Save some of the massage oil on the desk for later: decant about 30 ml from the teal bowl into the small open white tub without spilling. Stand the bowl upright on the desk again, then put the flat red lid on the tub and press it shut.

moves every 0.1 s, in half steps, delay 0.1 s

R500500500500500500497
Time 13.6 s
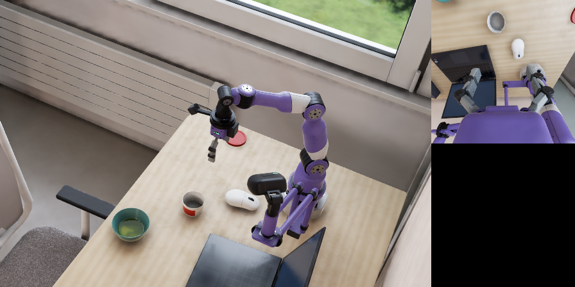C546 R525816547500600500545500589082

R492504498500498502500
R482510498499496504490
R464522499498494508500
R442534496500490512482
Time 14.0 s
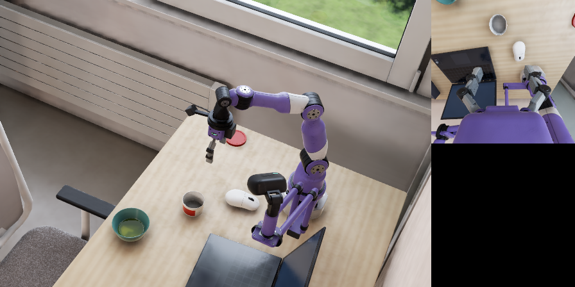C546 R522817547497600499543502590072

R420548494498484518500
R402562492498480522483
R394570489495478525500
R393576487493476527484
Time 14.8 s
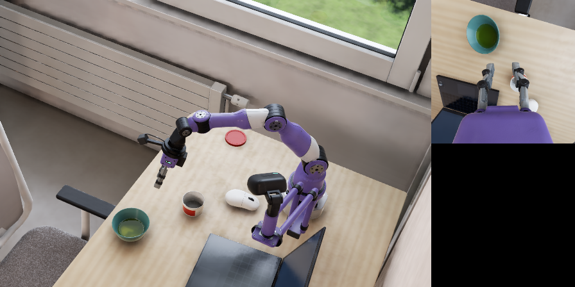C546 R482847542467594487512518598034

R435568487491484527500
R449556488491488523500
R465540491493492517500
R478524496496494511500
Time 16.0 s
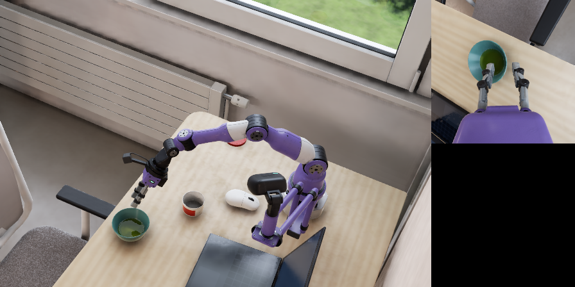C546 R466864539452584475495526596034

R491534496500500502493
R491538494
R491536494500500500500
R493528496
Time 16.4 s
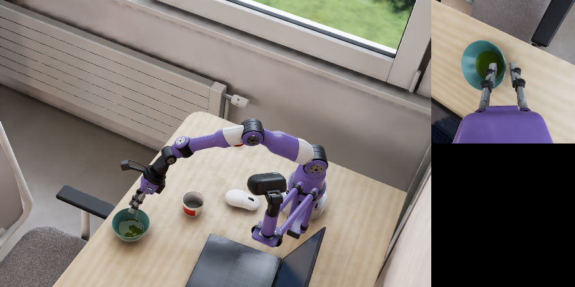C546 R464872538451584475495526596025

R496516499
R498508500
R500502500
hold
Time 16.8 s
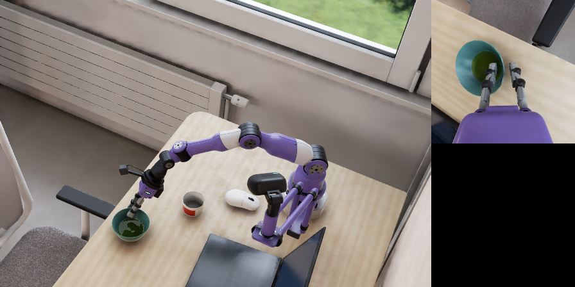C546 R464875537451584475495526596025

R500500500500500500475
hold
hold
hold
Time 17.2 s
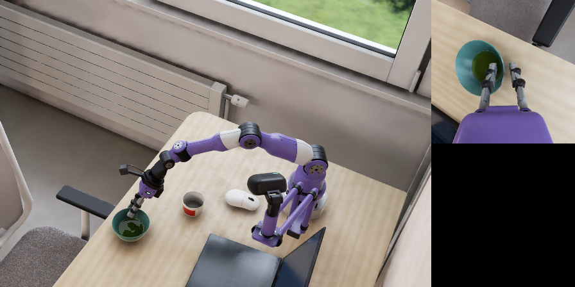C546 R464875537451584475495526596021

hold
hold
hold
hold
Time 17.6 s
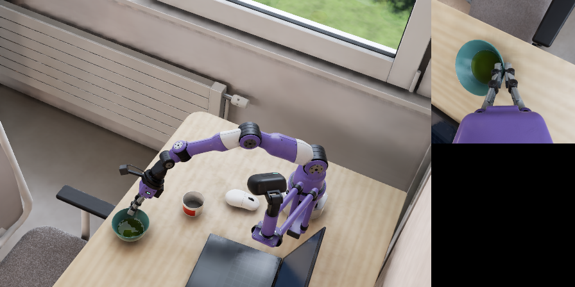C546 R464875537451584475495526596004

hold
hold
hold
R500492500
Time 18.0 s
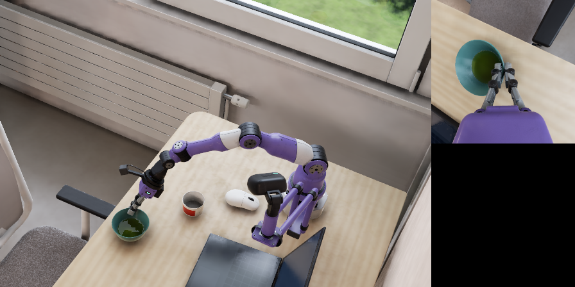C546 R464875537451584475495526596004

R500484500
R500470500
R500460502500498500500
R505454505500492502500
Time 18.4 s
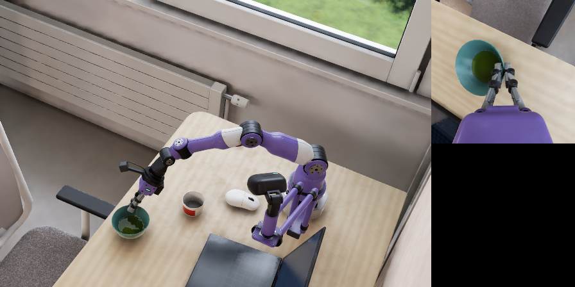C546 R464871537451584475494526597004

R508450510502484502500
R513454515505474503500
R519458518507466505500
R524470523509458506500
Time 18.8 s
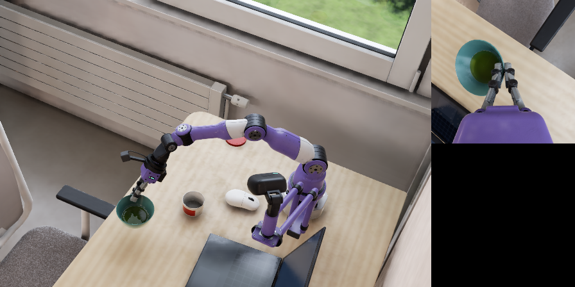C546 R466860540454583470479522595004

R529480530511452506500
R530486533511446508500
R532488533511444508500
R534490535513446509500
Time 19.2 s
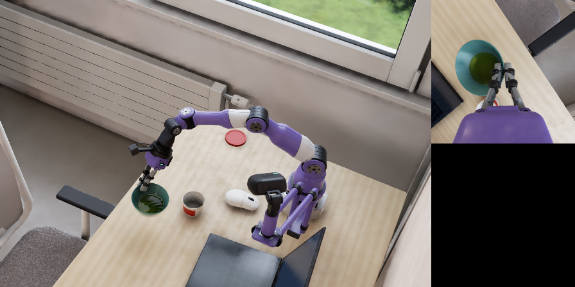C546 R472856546461584462448514585004

R534492533513448509500
R534492531514454511500
R534494531516462513500
R533494529515472515500
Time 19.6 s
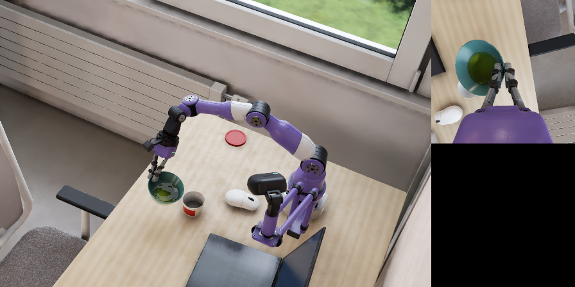C546 R479854553470585458420501559004

R530494524513480517500
R525496517511488516500
R522498515509496514500
R516498511506500509500
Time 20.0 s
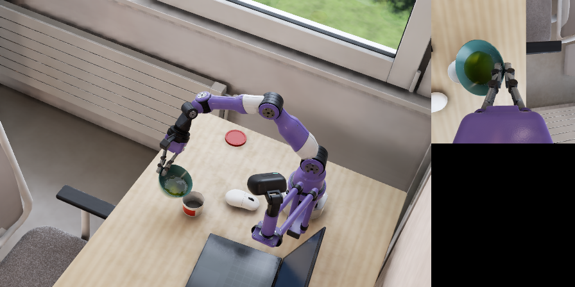C546 R485853559465585461412484545004

R511498506503500505500
R505500503502500502500
hold
hold
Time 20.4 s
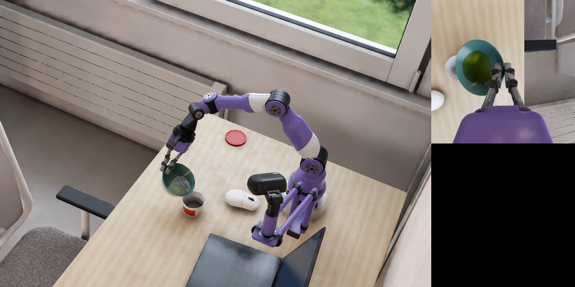C546 R488852560460584464413478544004

hold
hold
hold
hold
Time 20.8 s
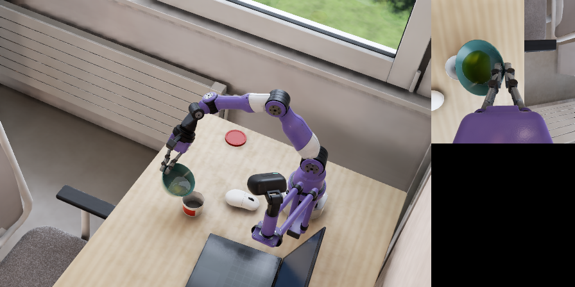C546 R488852560460584464413478544004

hold
hold
R502498498502500502500
R502496498505500507500
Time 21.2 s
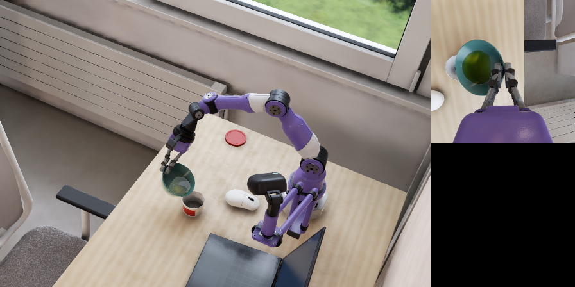C546 R488852560460584464413478544004

R507494497506500511500
R509492496507498516500
R507490495507500516500
R507492495506500511500
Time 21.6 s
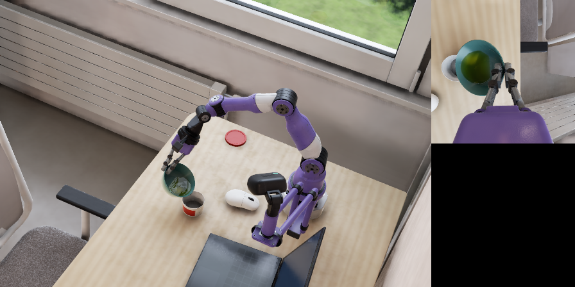C546 R489851560451581468416466542004

R507494495506500511500
R507494497506500511500
R507494497506500509500
R507494497506500509500
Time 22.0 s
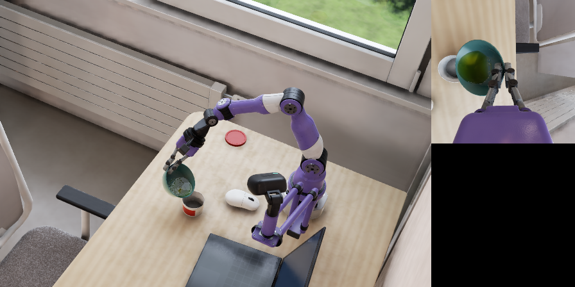C546 R491850559444578472420457541004

R507494495506500511500
R509494498506500511500
R509496498504500509500
R507496495504498509500
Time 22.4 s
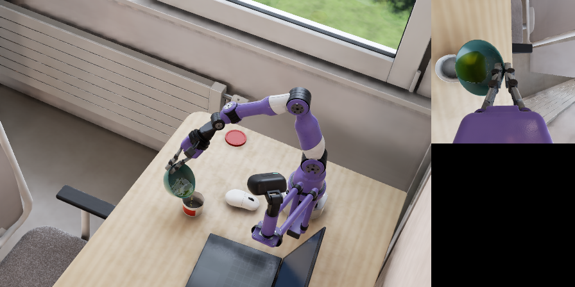C546 R492849558437574476424448539004

R507494495506498511500
R507496495506500511500
R507496497503500507500
R504498499502500502500
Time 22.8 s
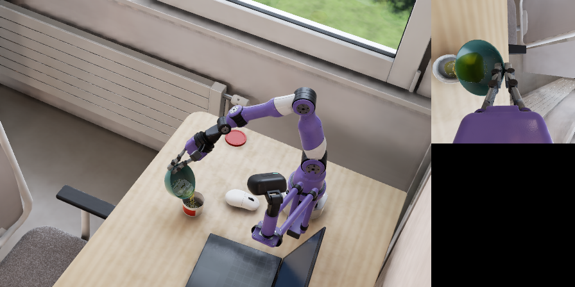C546 R494848557432570479428441536004

hold
R500500498500500502500
R500500500500500500500
R498500502498500498500
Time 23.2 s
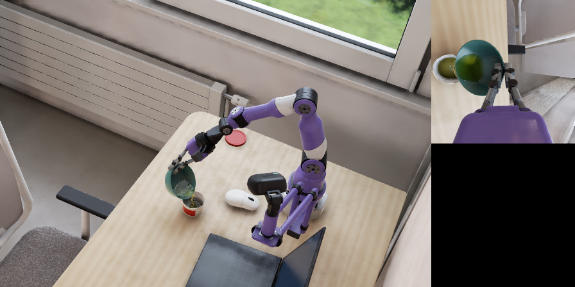C546 R494848557431569479429439536004

R493502503494500491500
R489506506491500482500
R484510509489500475500
R482512509485500473500
